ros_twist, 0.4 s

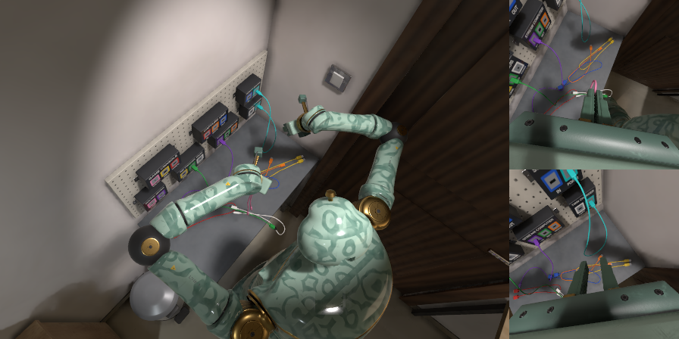R 480 -323 1154, 49 -9 -87, -17 -98 0, 23. L 370 -67 1190, 18 -46 -87, -92 -38 1, 3. Base. Camera 103 288 2103, 29 -36 -89, -63 -77 11

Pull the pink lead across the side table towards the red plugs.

right_twist: {linear: {x: 0.000, y: 0.000, z: 0.000}, angular: {x: 0.00, y: 0.00, z: 0.00}}
right_gripper: {position: 0.023}
left_twist: {linear: {x: 0.006, y: 0.144, z: -0.046}, angular: {x: 0.01, y: -0.01, z: 1.24}}
left_gripper: {position: 0.000}
cmd_vel: {linear: {x: 0.000, y: 0.000}, angular: {z: 0.000}}
